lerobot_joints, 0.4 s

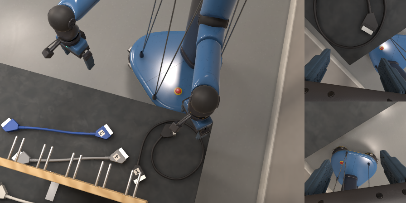R joints -30 21 85 2 -103 -172, 501 37 157, 3 6 -100, 39 -92 -4, 94. L joints 48 -7 120 0 -112 127, 285 442 157, 2 2 -100, -9 -100 -2, 94. Torso joints 789. Base. Camera 530 581 1134, -16 -26 -95, -86 52 0
{"right_j1.pos": -30.0, "right_j2.pos": 21.0, "right_j3.pos": 84.8, "right_j4.pos": 2.3, "right_j5.pos": -103.0, "right_j6.pos": -172.4, "right_grip.pos": 100, "left_j1.pos": 47.9, "left_j2.pos": -6.8, "left_j3.pos": 120.0, "left_j4.pos": 0.3, "left_j5.pos": -111.6, "left_j6.pos": 126.8, "left_grip.pos": 100, "t1.pos": 789.4, "forward.pos": 0.0, "left.pos": 0.0, "turn_left.pos": 0.0}

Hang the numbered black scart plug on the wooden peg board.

{"right_j1.pos": -30.0, "right_j2.pos": 21.0, "right_j3.pos": 84.9, "right_j4.pos": 2.3, "right_j5.pos": -103.0, "right_j6.pos": -172.4, "right_grip.pos": 100, "left_j1.pos": 47.9, "left_j2.pos": -6.8, "left_j3.pos": 120.0, "left_j4.pos": 0.3, "left_j5.pos": -111.6, "left_j6.pos": 126.8, "left_grip.pos": 100, "t1.pos": 789.4, "forward.pos": 0.4, "left.pos": 0.2, "turn_left.pos": 0.0}
